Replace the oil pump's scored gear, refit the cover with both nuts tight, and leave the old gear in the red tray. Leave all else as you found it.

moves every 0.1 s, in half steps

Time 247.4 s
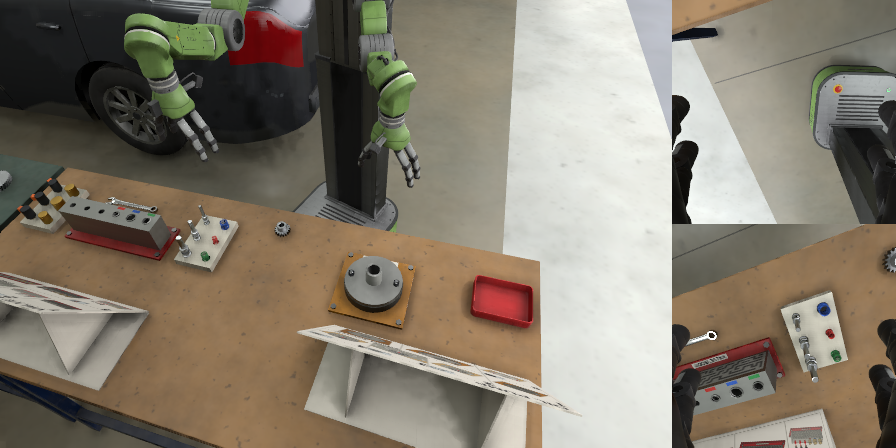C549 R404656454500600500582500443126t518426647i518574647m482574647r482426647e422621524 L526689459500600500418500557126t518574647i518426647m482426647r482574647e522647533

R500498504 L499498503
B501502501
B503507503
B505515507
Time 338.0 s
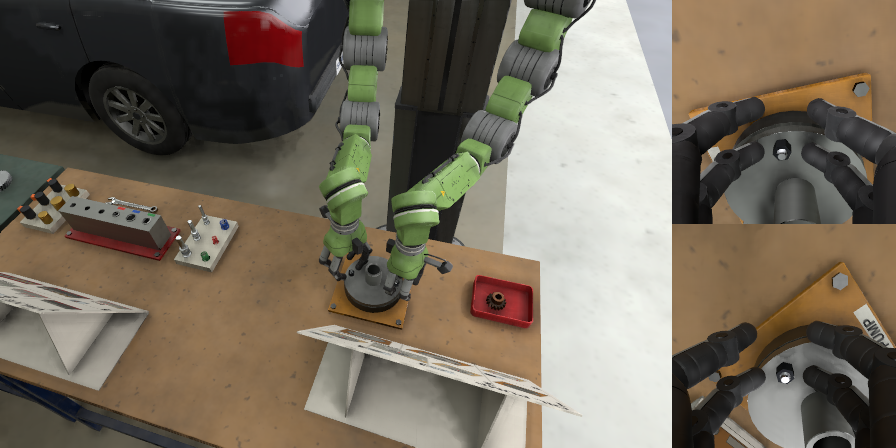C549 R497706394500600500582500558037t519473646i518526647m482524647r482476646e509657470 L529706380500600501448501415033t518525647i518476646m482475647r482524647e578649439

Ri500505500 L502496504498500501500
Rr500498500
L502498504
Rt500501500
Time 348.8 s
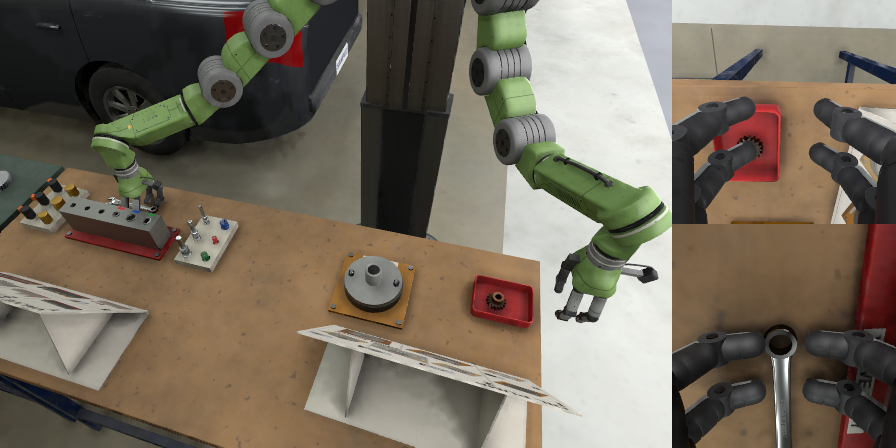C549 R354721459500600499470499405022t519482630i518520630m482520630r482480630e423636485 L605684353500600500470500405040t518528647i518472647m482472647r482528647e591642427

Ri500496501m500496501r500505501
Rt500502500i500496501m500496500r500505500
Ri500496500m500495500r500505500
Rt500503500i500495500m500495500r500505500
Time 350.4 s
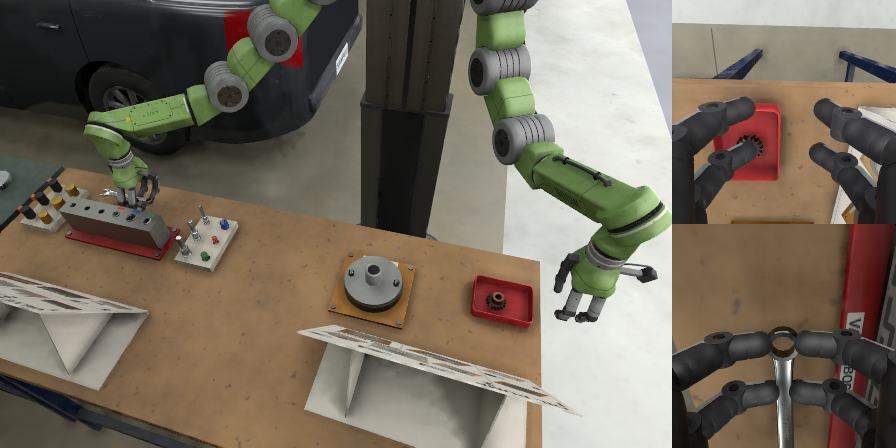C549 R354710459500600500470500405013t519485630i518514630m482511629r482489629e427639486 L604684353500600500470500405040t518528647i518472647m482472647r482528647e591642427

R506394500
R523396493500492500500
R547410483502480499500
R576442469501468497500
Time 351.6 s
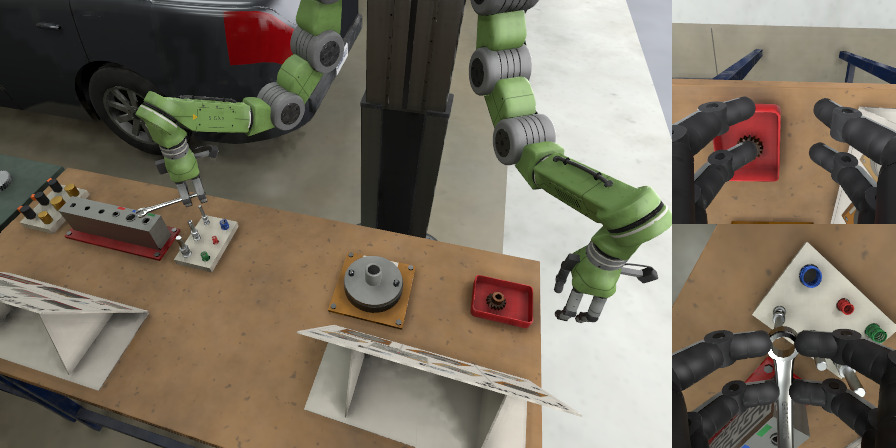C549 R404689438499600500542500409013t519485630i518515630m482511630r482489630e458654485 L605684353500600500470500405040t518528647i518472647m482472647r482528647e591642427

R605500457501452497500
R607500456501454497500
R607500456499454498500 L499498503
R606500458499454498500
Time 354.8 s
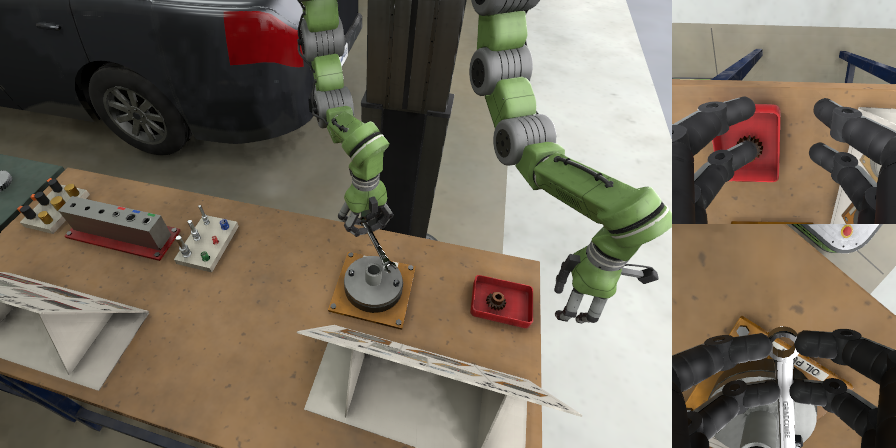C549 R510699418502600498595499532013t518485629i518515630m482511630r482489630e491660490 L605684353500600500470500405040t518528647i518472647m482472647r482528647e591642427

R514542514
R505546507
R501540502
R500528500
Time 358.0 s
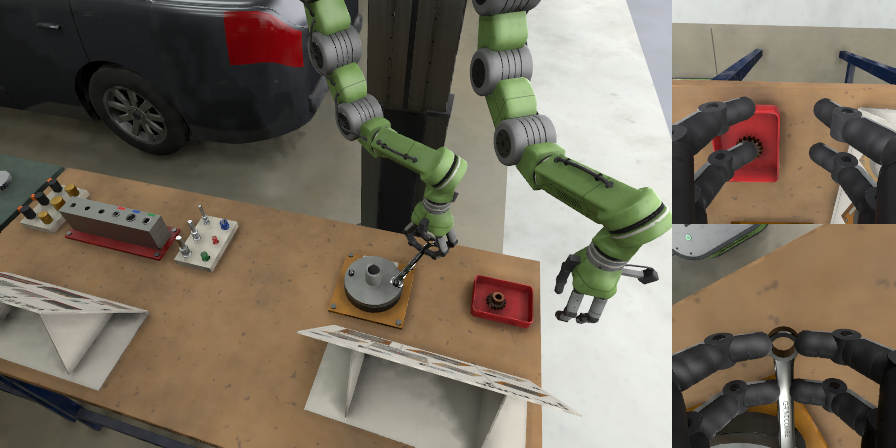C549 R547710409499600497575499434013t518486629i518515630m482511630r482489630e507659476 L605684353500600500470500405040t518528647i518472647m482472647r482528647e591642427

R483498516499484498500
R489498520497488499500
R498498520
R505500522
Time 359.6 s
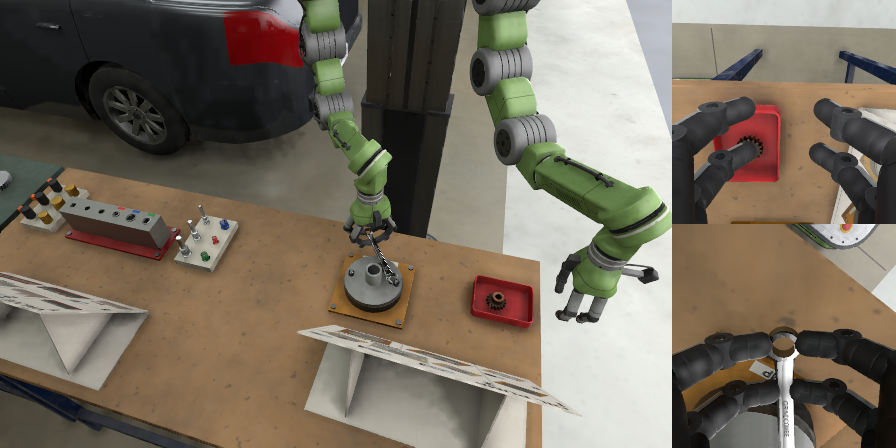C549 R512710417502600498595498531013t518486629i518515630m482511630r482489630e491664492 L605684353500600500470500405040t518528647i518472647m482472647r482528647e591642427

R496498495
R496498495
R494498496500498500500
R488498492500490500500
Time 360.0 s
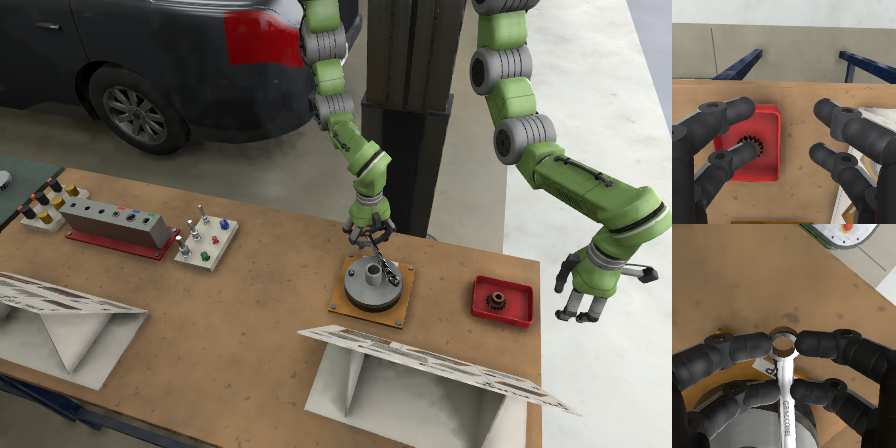C549 R512710416502600498594498533013t518486629i518515630m482511630r482489630e492664491 L605684353500600500470500405040t518528647i518472647m482472647r482528647e591642427

R485498489498484501500
R488498492498488501500
hold
hold
hold
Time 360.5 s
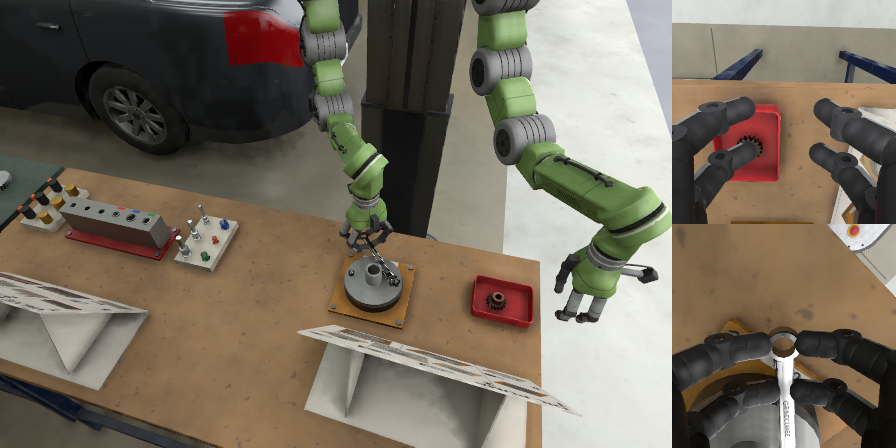C549 R510710414502600498592499540013t518486629i518515630m482511630r482489630e491663490 L605684353500600500470500405040t518528647i518472647m482472647r482528647e591642427

R504498498
R511498495499506498500
R530498505499526498500
R550500516500546500500
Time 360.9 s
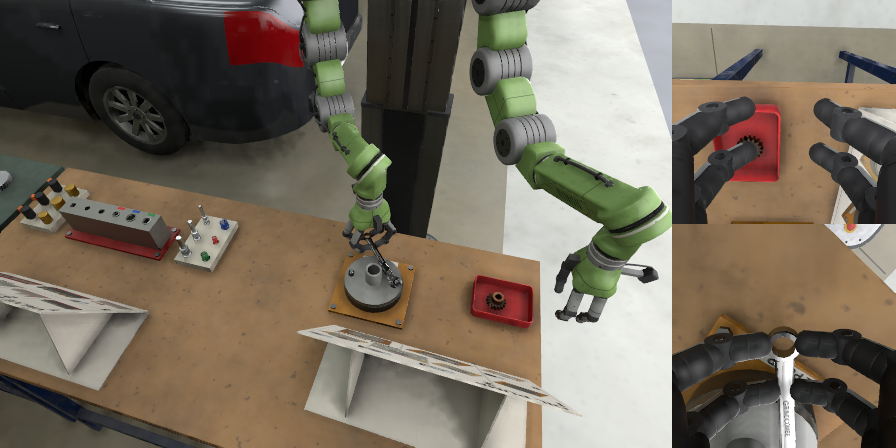C549 R513710414503600497594498533013t518485629i518515630m482511630r482489630e492663489 L605684353500600500470500405040t518528647i518472647m482472647r482528647e591642427

R561498518500556500500
R567498511499558498500
R569498504499560498500
R568498498499560498500
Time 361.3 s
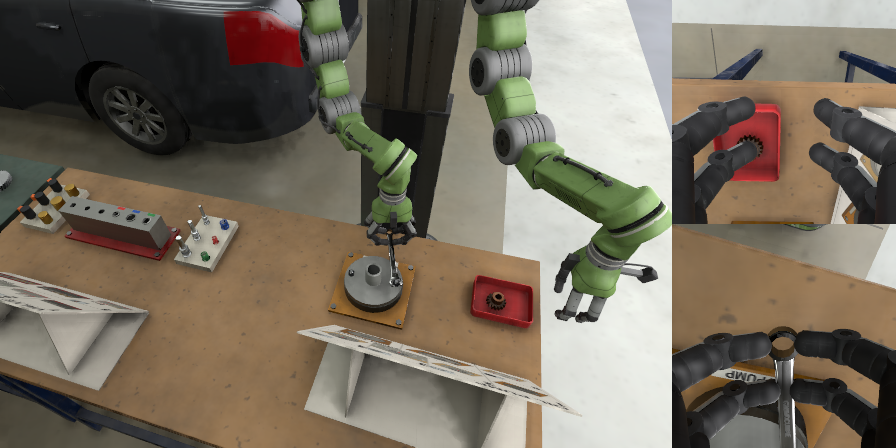C549 R526710416501600496600499493013t518485629i518514630m482511630r482489630e496663488 L605684354500600500470500405040t518528647i518472647m482472647r482528647e591642427

R567498490500560500500
R567498483499558498500
R564496476499558498500
R561496469499560498500
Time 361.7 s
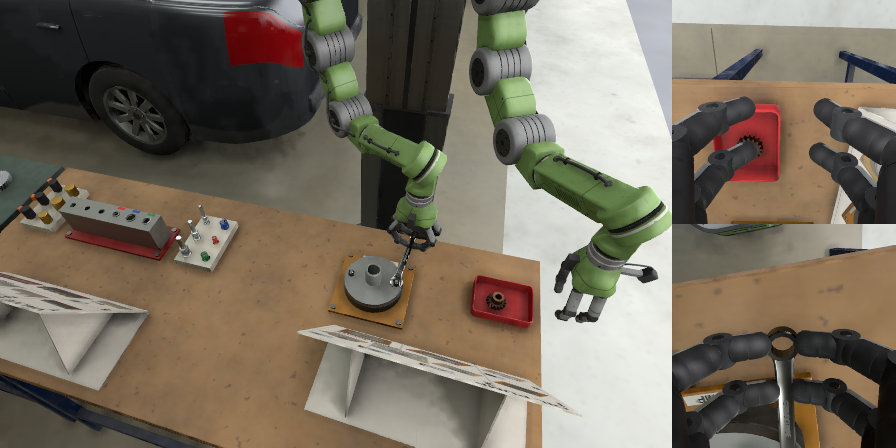C549 R540710413499600496588499453013t518485630i518514630m482511630r482489630e503661481 L605684353500600500470500405040t518528647i518472647m482472647r482528647e591642427

R558496463499560498500
R553496456499558498500
R549496450499558498500
R543496448497558499500
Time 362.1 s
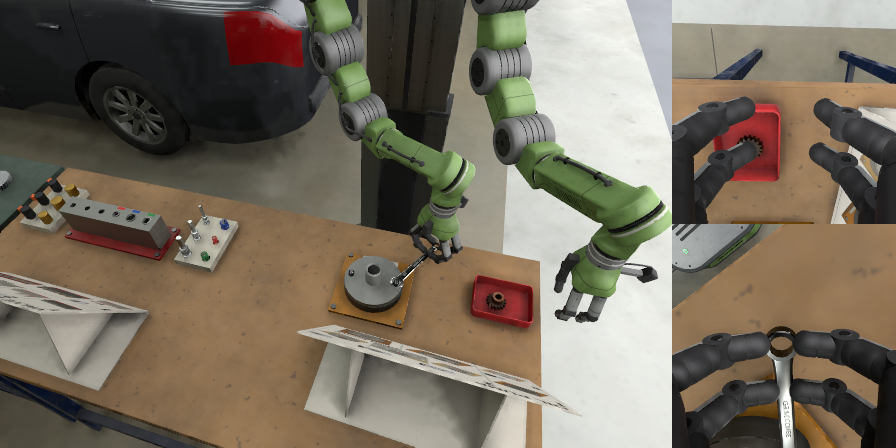C549 R551710405497600498562500421013t518484630i518513630m482511630r482489630e511656471 L605684354500600500470500405040t518528647i518472647m482472647r482528647e591642427

R534494451497548497500
R523494462497536497500
R512494478499520498500
R506494489
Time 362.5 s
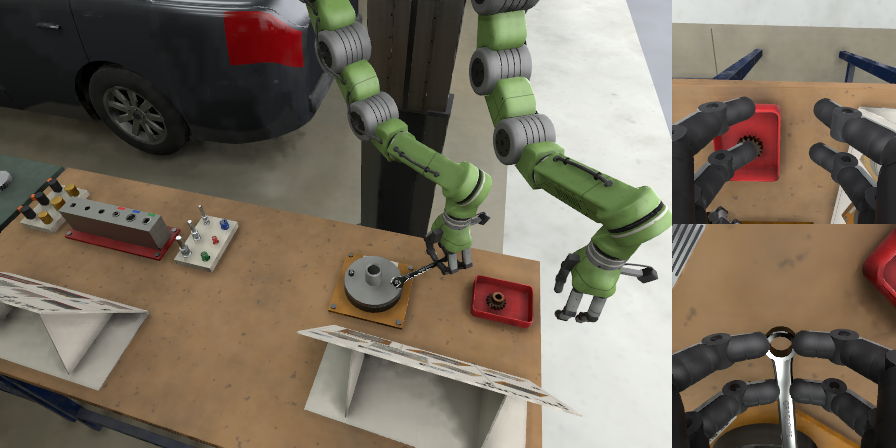C549 R555710398497600498539499408013t518484630i518513630m482511630r482489630e516650464 L605684353500600500470500405040t518528647i518472647m482472647r482528647e591642427

hold
hold
R507496486497510499500
R509496479497516499500
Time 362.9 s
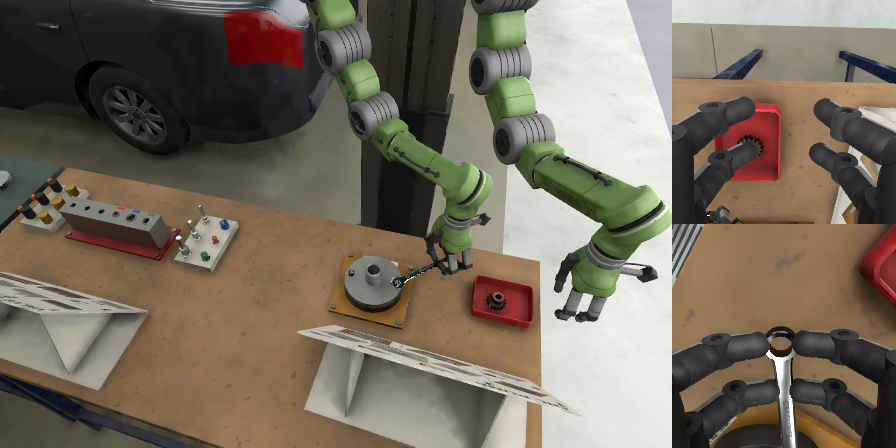C549 R556711397497600498537499407013t518483630i518513630m482511630r482489630e516650463 L605684354500600500470500405040t518528647i518472647m482472647r482528647e591642427

R509494481497512499500t500517490i500478485m500478484r500522484
hold
hold
hold
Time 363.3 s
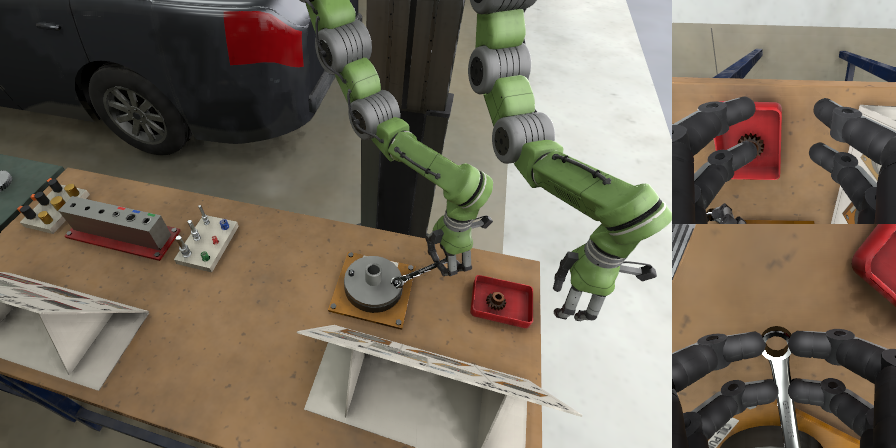C549 R556711397497600498533499406014t518481631i518511630m482510630r482488630e516649462 L604684354500600500470500405040t518528647i518472647m482472647r482528647e591642427

R499492503497488499500
R492492518497472499500
R491496521500474500500
R492498518501484502500t500516490i500477483m500479483
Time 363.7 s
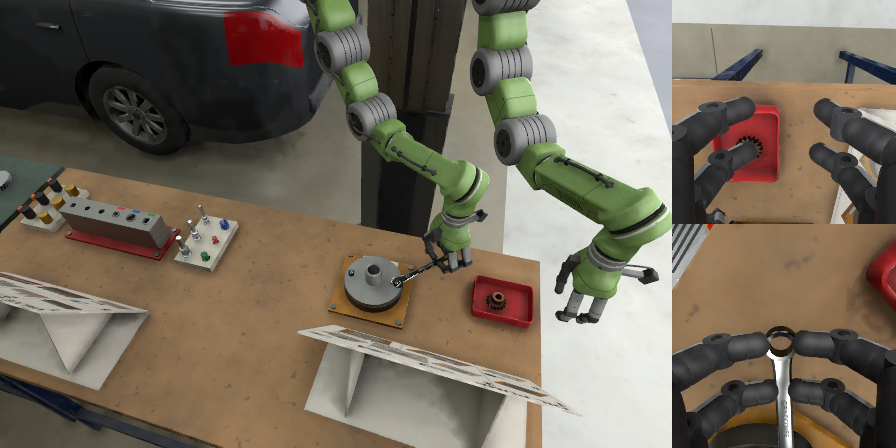C549 R555710399498600497546498411013t518484630i518513630m482510631r482488630e514652466 L605685353500600500470500405040t518528647i518472647m482472647r482528647e591642427

R498496516
R505496517
R510498520
R512498519500498500500
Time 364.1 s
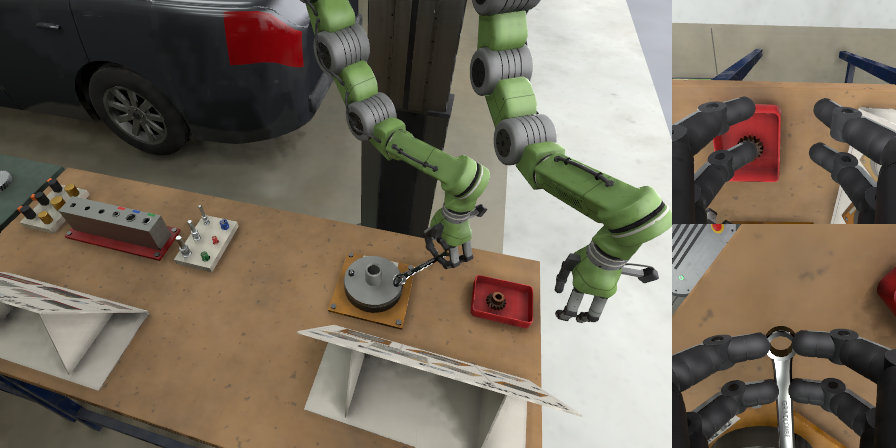C549 R556710402498600497548498412013t518484630i518513630m482510631r482488630e514653468 L605684354500600500470500405040t518528647i518472647m482472647r482528647e591642427

R509482511
R502464506
R499448503
R496442502500498500500
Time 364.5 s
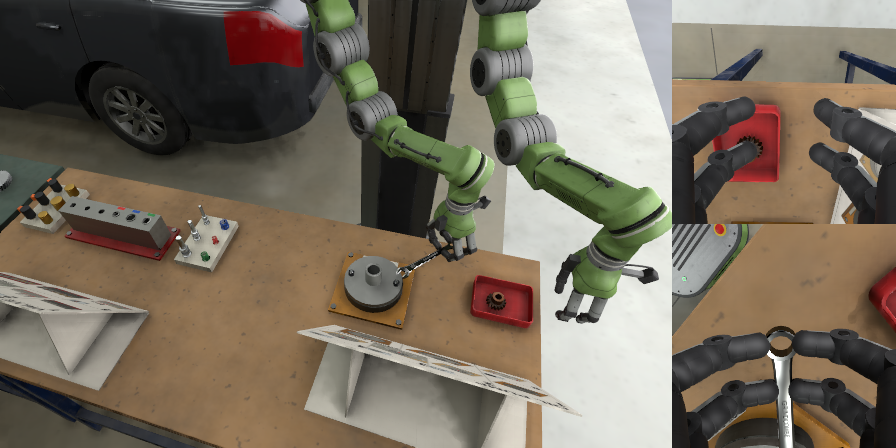C549 R558704403498600497549498413013t518484630i518513630m482510630r482488630e515653468 L605684353500600500470500405040t518528647i518472647m482472647r482528647e591642427

R490450502501492502500
R476468499501482502500
R447484492501460502500
R419494486500438500500
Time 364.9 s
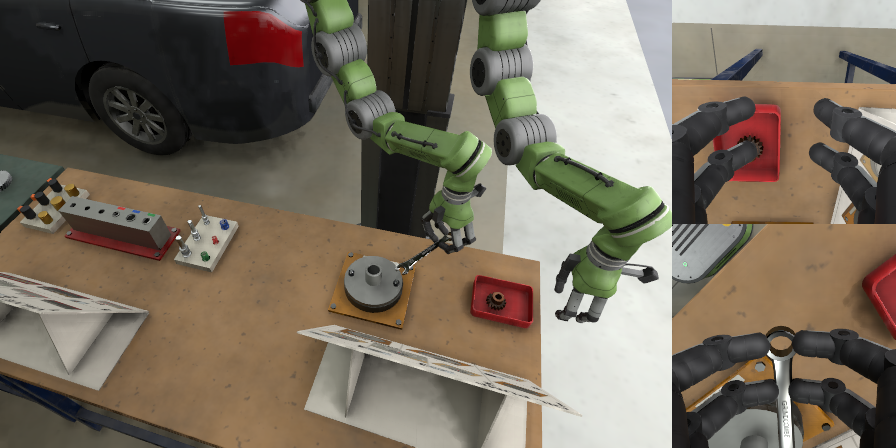C549 R552696402498600497561498421013t518484630i518513630m482510630r482488630e513652468 L605684353500600500470500405040t518528647i518472647m482472647r482528647e591642427

R400498483500422500500
R390498480501414502500
R388498481501412502500
R388498481501412502500t501515491i500476482
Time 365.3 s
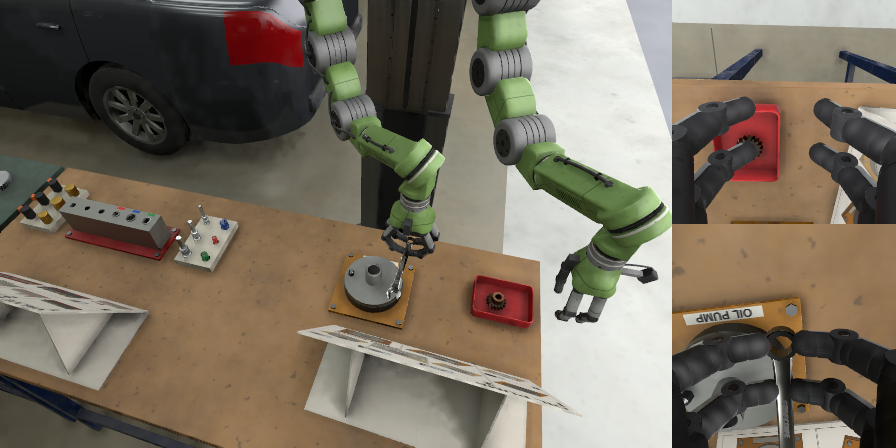C549 R530696398501600497595498469013t518484630i518513630m482510630r482488630e502654469 L605684353500600500470500405040t518528647i518472647m482472647r482528647e591642427

R390498480499412503500
R390500480499410503500
R390500480498410501500
R390498480500412500500
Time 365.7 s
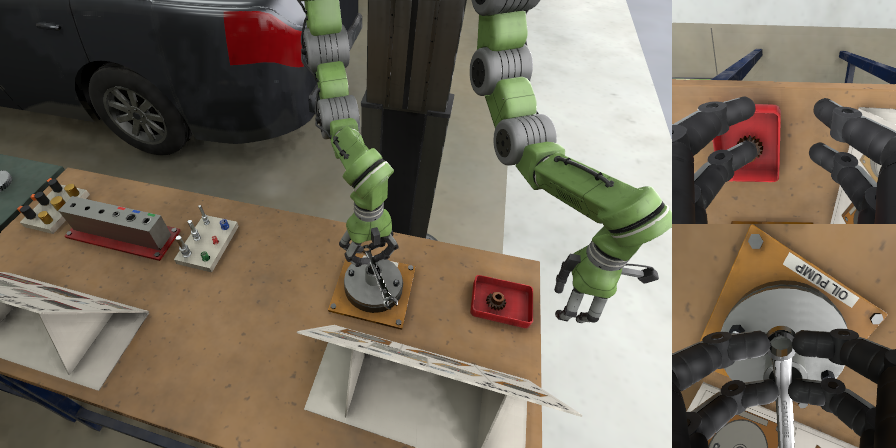C549 R507696393503600497594498533013t519484631i518513630m482510630r482488630e493653469 L605684353500600500470500405040t518528647i518472647m482472647r482528647e591642427

R390498480501412502500
R388498479499412503500
R388498479498410501500
R392496480498412501500
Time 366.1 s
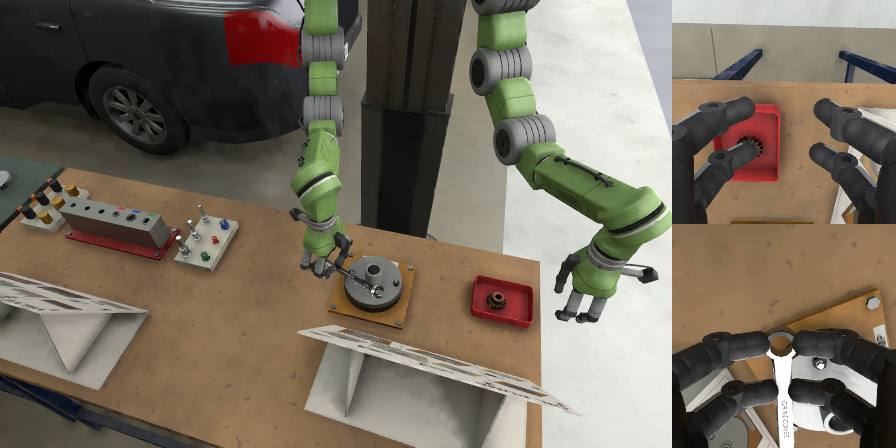C549 R484697388504600500555497583013t519484631i518513630m482510630r482488630e485649464 L605684353500600500470500405040t518528647i518472647m482472647r482528647e591642427

R397496482498418501500
R408498486498426501500
R431498490498444501500
R454496493499462503500
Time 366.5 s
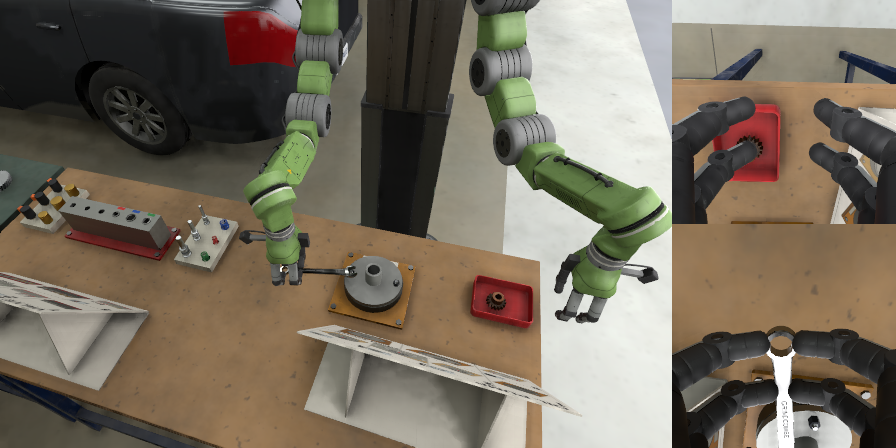C549 R465696384504600502506498600013t519484631i518513630m482510630r482488630e477644459 L605684353500600500470500405040t518528647i518472647m482472647r482528647e591642427

R478498498499482503500
R494498502498494501500
hold
hold
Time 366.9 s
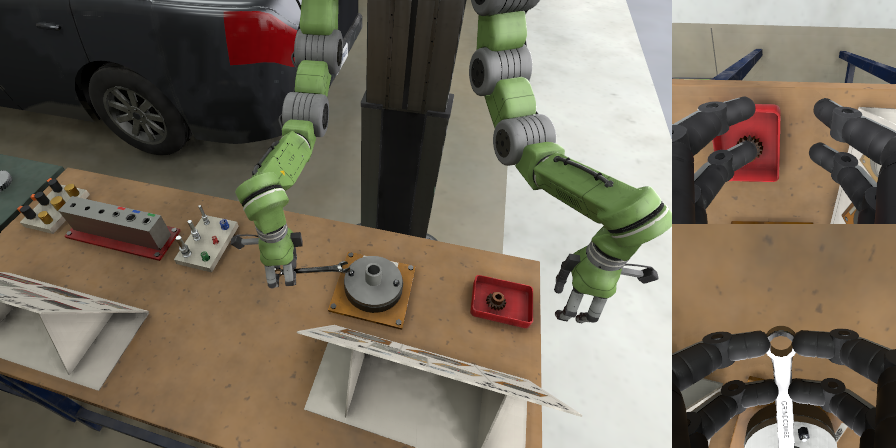C549 R462696384503600502497498600013t519484631i518513630m482510630r482488630e476643458 L605684353500600500470500405040t518528647i518472647m482472647r482528647e591642427

Ri500476481
hold
R496504517500506500500
R491512541501516502500
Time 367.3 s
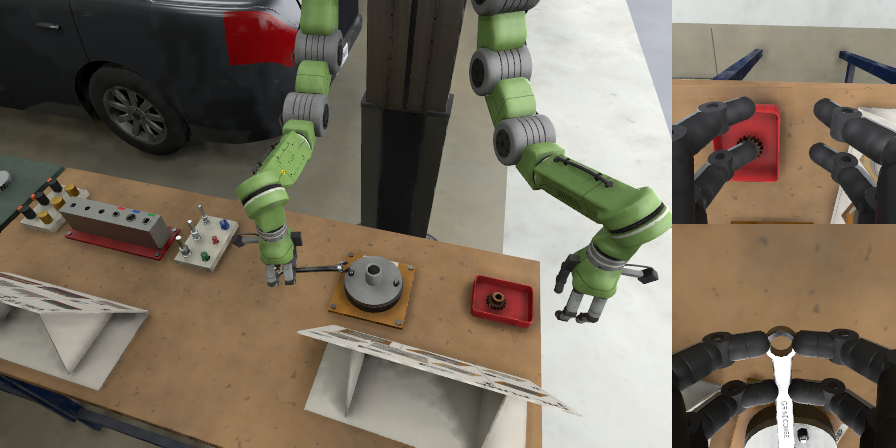C549 R462697386503600502501498600013t519484631i518513630m482510630r482488630e477643459 L605684353500600500470500405040t518528647i518472647m482472647r482528647e591642427

R490524549501518502500
R493538535500510500500
R496544517
R498544505
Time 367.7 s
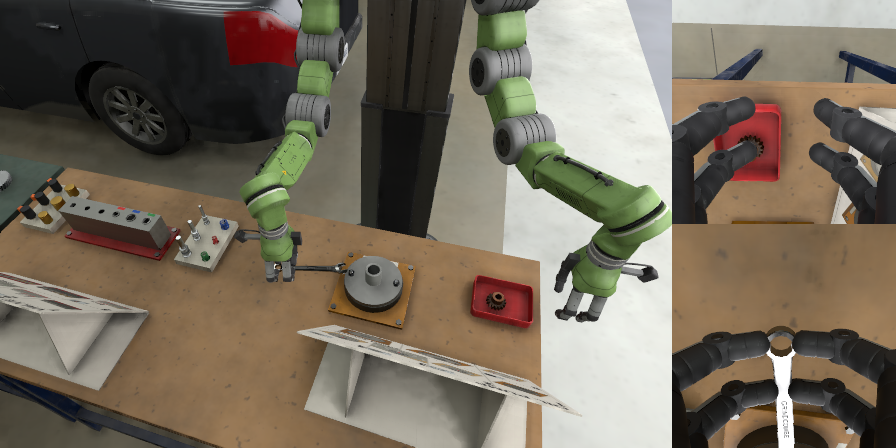C549 R461705392502600502507498600013t519484631i518513630m482510630r482488630e477649466 L605684354500600500470500405040t518528647i518472647m482472647r482528647e591642427

R500534500
R503524501
R506514504
R511504506
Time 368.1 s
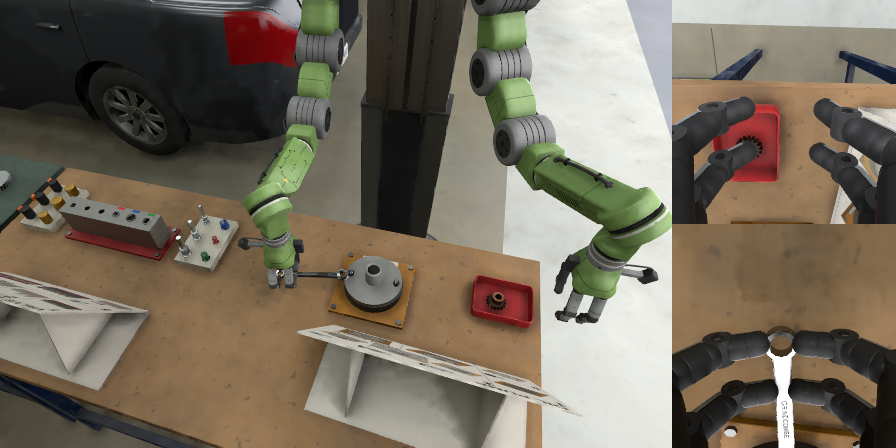C549 R462710392502600502507498600013t519484631i518513630m482510630r482488630e477650466 L605684353500600500470500405040t518528647i518472647m482472647r482528647e591642427

R511498506
R507498501
R504500498
R503498497
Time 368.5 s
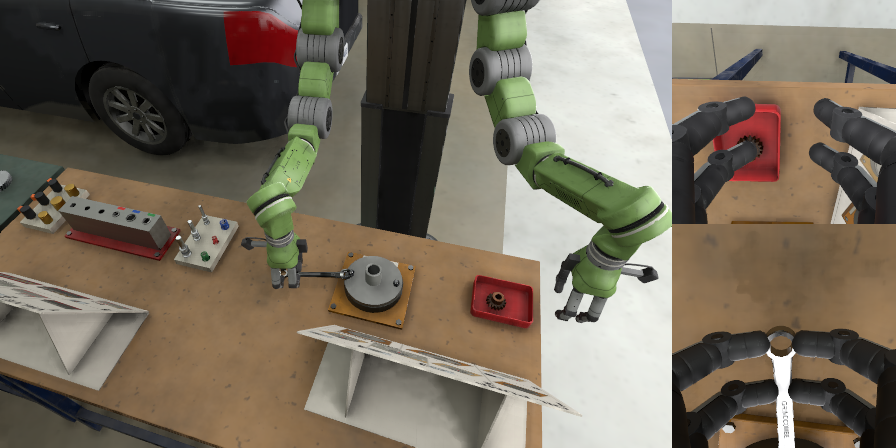C549 R463710391502600502507498600013t519484631i518513630m482510630r482488630e478651466 L605684353500600500470500405040t518528647i518472647m482472647r482528647e591642427

R503498492500494500500
R505498487500486500500
R505496487499486498500
R501496493499492498500
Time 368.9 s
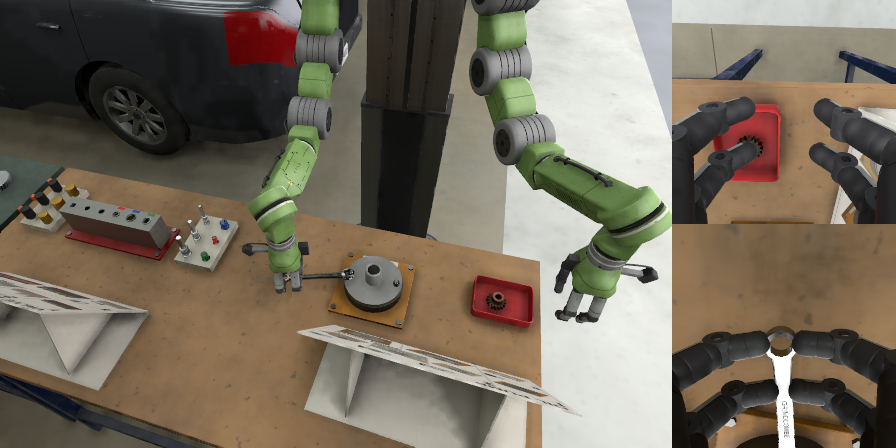C549 R464710389503600502499498600013t519484631i518513630m482510630r482488630e478649464 L605684353500600500470500405040t518528647i518472647m482472647r482528647e591642427

R500498500t500515491i500476480
hold
hold
R504498505
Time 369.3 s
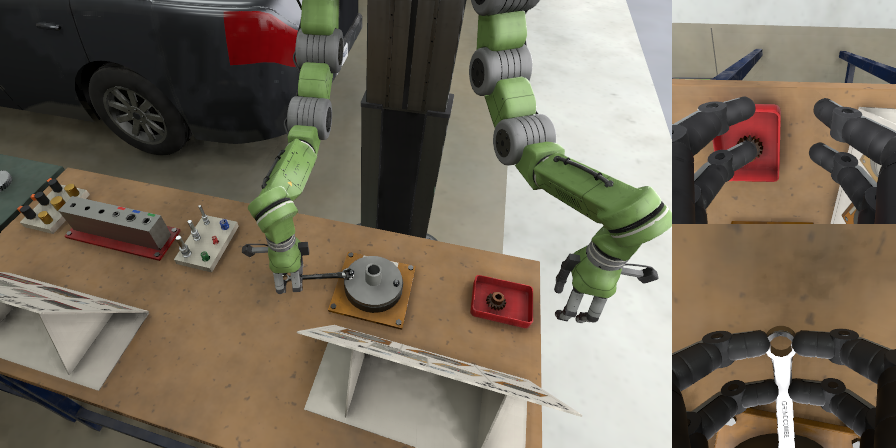C549 R464710389503600502498498600013t519484631i518513630m482510630r482488630e478649463 L605684353500600500470500405040t518528647i518472647m482472647r482528647e591642427

R509498511500506500500
R510498535500526500500
R507498560500548500500
R513498573500560500500
